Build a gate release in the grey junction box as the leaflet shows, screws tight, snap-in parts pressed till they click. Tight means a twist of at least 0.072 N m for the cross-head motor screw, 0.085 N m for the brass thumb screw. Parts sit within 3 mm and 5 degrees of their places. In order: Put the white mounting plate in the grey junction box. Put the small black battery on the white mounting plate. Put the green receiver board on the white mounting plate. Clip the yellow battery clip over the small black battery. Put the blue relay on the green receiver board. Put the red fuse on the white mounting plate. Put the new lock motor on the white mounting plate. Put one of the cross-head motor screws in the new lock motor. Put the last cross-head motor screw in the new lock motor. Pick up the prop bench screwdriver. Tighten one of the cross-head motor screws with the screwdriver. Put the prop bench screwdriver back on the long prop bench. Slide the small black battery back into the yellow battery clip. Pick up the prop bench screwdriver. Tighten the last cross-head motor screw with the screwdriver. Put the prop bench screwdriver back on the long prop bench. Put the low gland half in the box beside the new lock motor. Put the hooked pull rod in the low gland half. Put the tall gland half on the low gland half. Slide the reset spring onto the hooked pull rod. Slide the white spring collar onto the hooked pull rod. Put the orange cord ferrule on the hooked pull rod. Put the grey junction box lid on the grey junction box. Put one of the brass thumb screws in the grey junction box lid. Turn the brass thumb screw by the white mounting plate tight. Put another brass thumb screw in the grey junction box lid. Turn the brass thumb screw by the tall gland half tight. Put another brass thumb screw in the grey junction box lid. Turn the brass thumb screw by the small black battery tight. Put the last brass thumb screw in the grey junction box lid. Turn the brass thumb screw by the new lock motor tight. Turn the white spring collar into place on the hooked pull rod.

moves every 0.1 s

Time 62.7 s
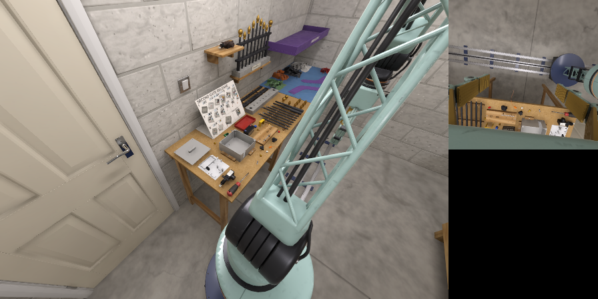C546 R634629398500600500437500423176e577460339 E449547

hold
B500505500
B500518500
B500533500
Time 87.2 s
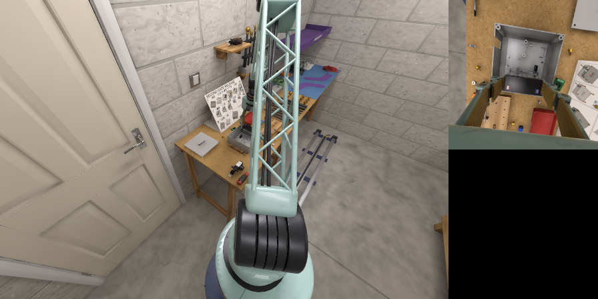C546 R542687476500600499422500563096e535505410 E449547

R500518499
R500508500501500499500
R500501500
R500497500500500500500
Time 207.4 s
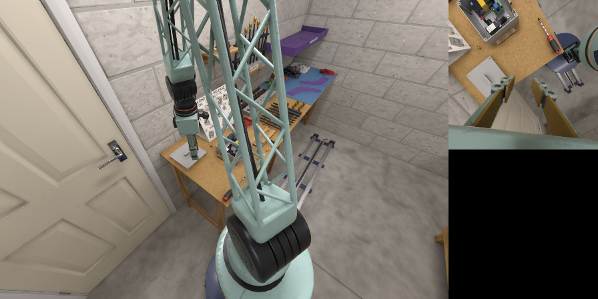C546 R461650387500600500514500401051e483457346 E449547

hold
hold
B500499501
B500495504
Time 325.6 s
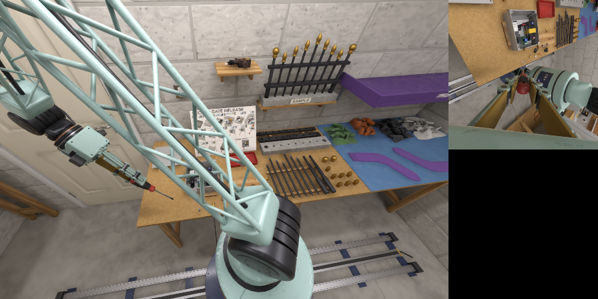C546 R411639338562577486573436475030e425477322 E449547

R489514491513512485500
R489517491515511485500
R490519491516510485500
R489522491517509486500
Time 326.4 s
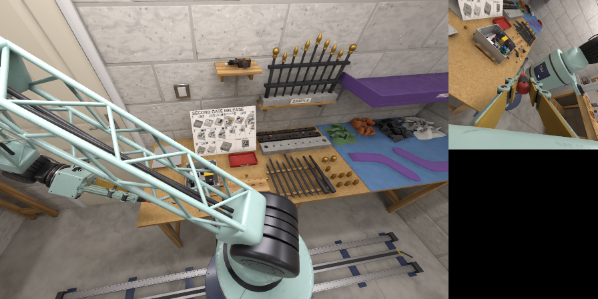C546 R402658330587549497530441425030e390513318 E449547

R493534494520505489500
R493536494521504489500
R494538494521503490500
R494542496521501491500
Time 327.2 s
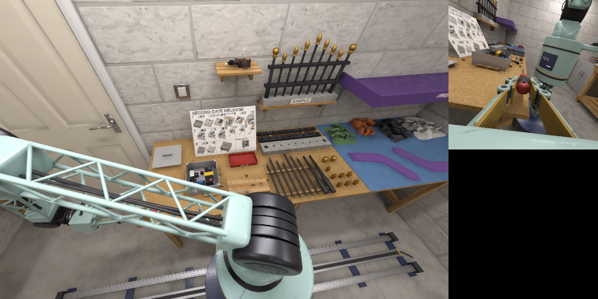C546 R397693327598518512513493401030e364568308 E449547

R500528500510499498500
R501519500505499500500
R500514500
R500512500
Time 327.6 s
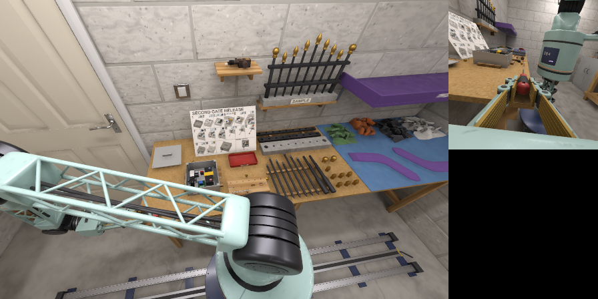C546 R396702327598516514514500401030e362580307 E449547

R500511500
R500506500
hold
R500500500
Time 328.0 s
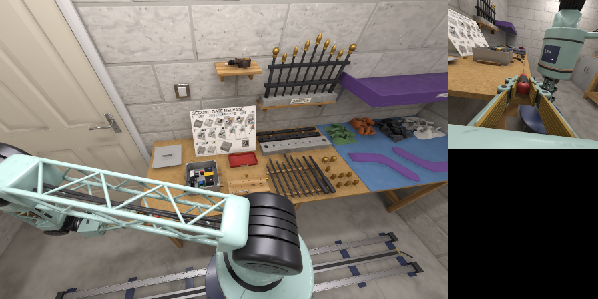C546 R396704327598516514514500401030e361582307 E449547

hold
R500500500500500500521
hold
hold
hold
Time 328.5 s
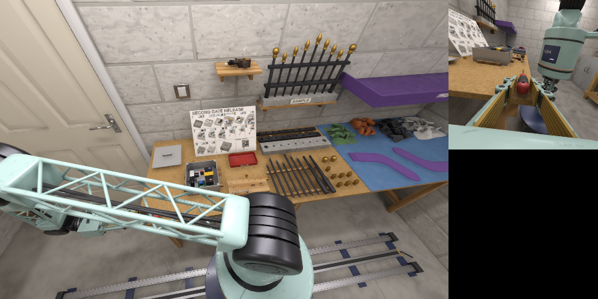C546 R397704327598516514514500401038e361582307 E449547

hold
hold
R500499500
R500492500
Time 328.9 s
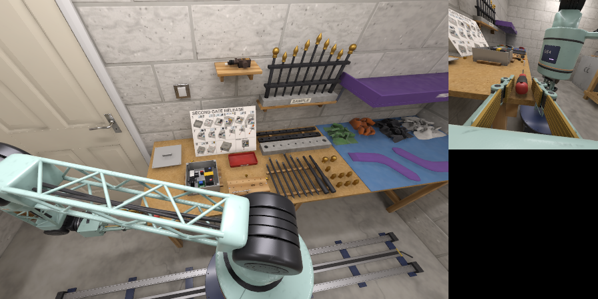C546 R397703327598516514514500401052e362582307 E449547

R500483500
R500476500
R501474501500500499540
R504469503500500499540
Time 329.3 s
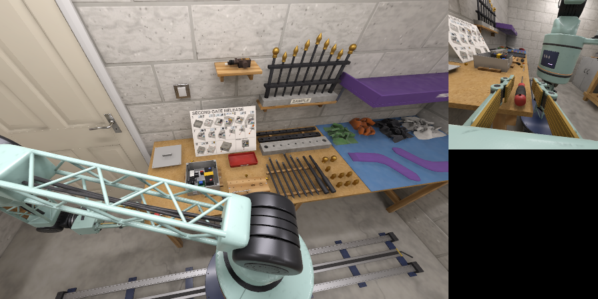C546 R397693327598517515515500401058e363573307 E449547

R510465507500501499540
R519461513500501500540
R527461520500500499534
R533465524
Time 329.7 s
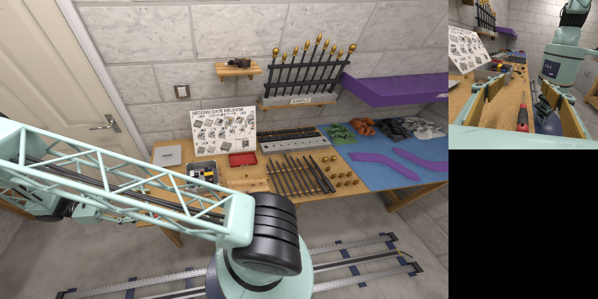C546 R407676334597517514515500401113e368555311 E449547

R536471526500500499500
R538477528495498500500
R538482528488495502500
R533488524480492503500
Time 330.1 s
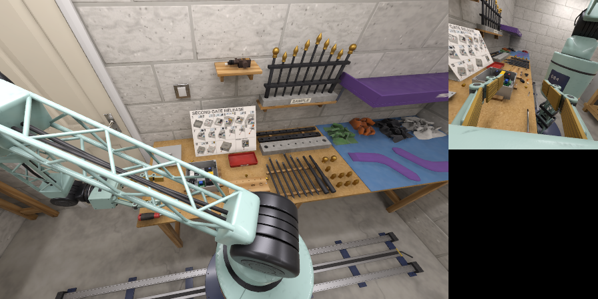C546 R423667345596521516519487403113e376539321 E449547

R528492520475489504500
R524495518473487505500
R524496518473485505500
R524498519474485505500
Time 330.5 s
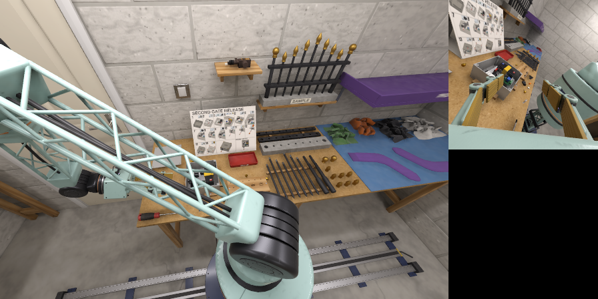C546 R435665353591535523538452421113e385523324 E449547

R524499518474484504500
R523500518474483503500
R523500517475483503500
R522501517475482503500
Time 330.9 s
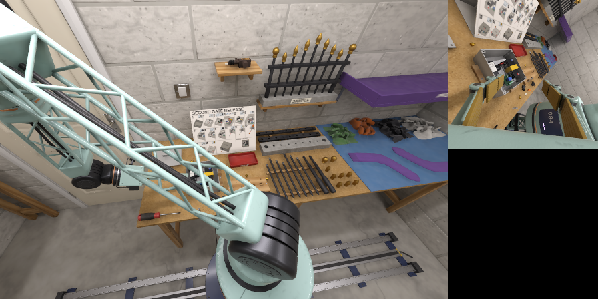C546 R445665361583548528555429456113e395510328 E449547

R522502516475481503500
R521504515476481503500
R520504515477481503500
R519505515477480502500
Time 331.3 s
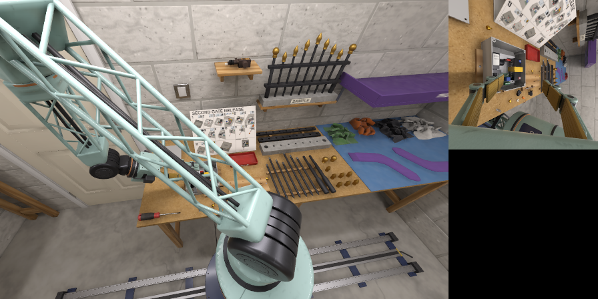C546 R453667367574560530564423496113e406499334 E449547

R519505514477480502500
R518506514478479503500
R518507513479479503500
R516508511479479503500
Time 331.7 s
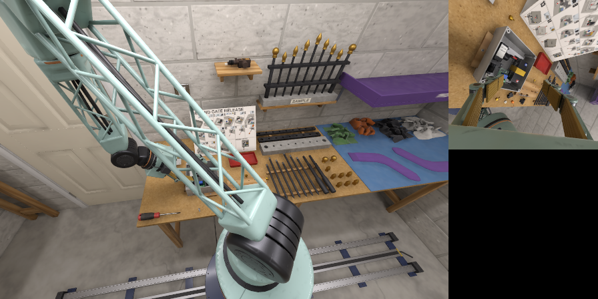C546 R463670374562573529558433547113e418491342 E449547

R515508511480478503500
R515508510481478503500
R513509510481477504500
R512510509481477504500
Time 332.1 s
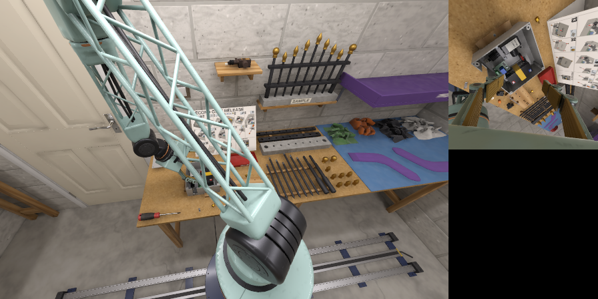C546 R469674378549584524537455581113e431486352 E449547

R512510507482477505500
R509512507482477506500
R508511506484478505500
R505506504490487504500
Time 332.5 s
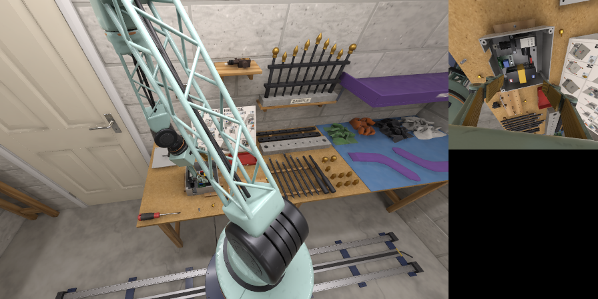C546 R472679381538591517511478597113e444484362 E449547

R501502501497496502500
hold
hold
hold
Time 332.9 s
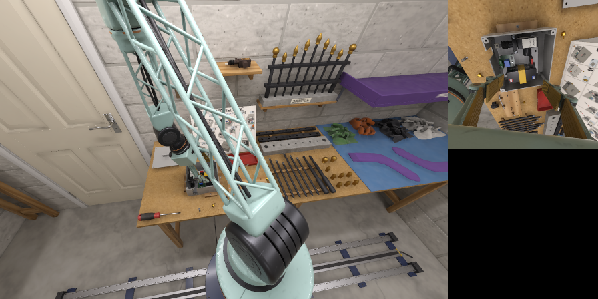C546 R473679381536592516507481598113e446483364 E449547

hold
R502506502493490503500
R504511504487481505500
R505513504489483505500
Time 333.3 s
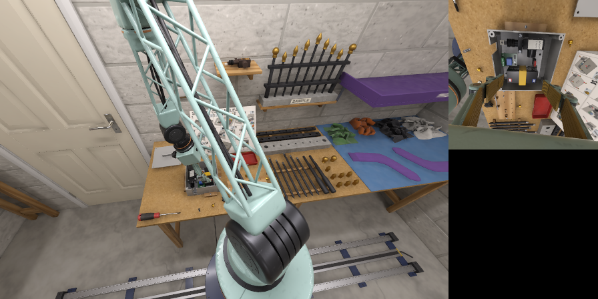C546 R474682382531594511494490599113e450484368 E449547

R502512501493490504500
R501507500497496502500
hold
hold
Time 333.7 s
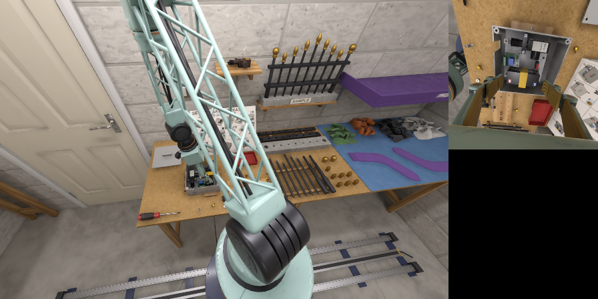C546 R474685382527596508485496599113e454486373 E449547

hold
R499505500500500500496
R499510499
R499512500
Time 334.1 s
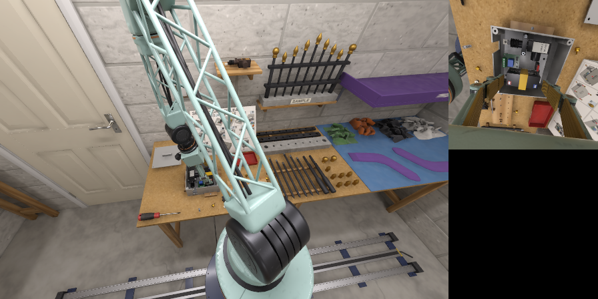C546 R474688382527596508485496599109e452488374 E449547

R500512499
R500511499
R499510500
hold
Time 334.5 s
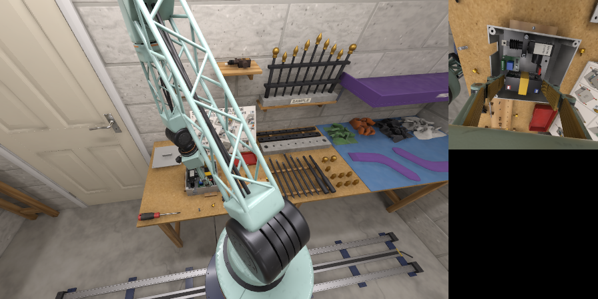C546 R474692382527596508485496599109e449493378 E449547

R500501500
hold
R500500500500500499500
hold
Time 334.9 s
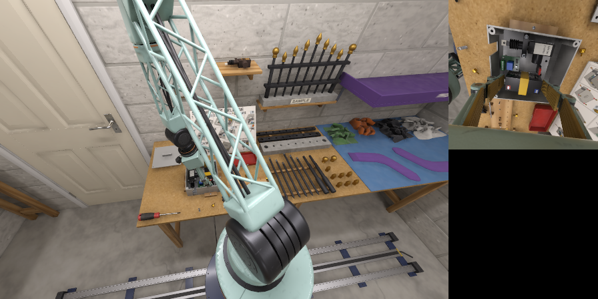C546 R474692382527596508485496599109e448493378 E449547

hold
R501500500500500500460
R500500500500500500460
R500500500500500500460
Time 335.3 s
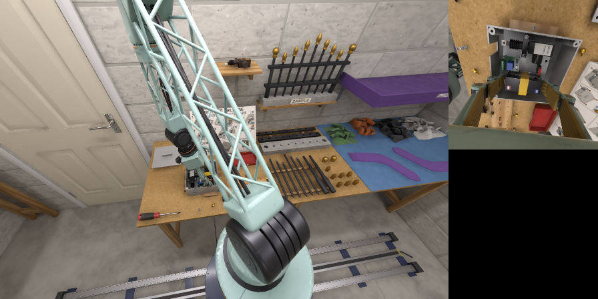C546 R474692382528596508485496599102e448493378 E449547

R500500500500500500460
R500500500500500500460
R500500500500500500490
R500500500500500500490
R500500500500500500490
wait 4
R502500502
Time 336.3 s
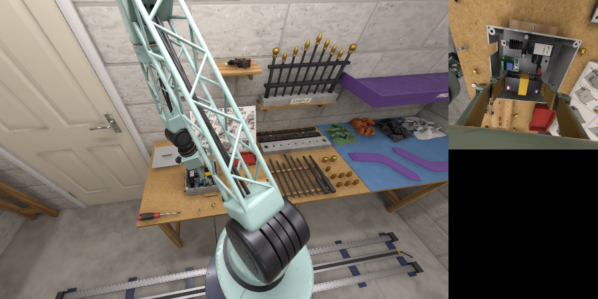C546 R474692382528596508485496599096e448493378 E449547

R504500504
R505500505
R504500504501500500500
R504500504
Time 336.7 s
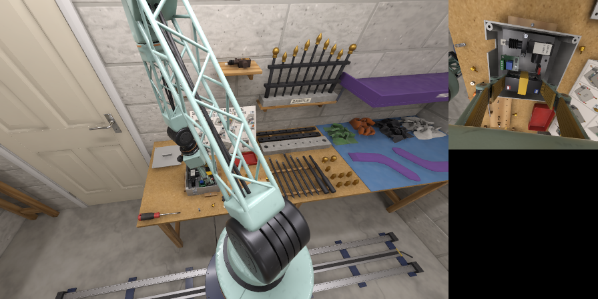C546 R475692383527596508485496599096e451493379 E449547

R503500504
R502500503
hold
hold
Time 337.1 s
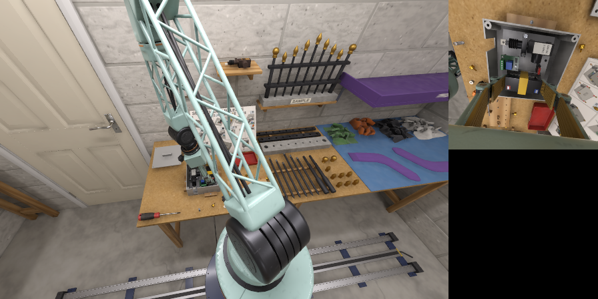C546 R476692384527596508485496599096e452493380 E449547

hold
R501500503
R501500505
hold
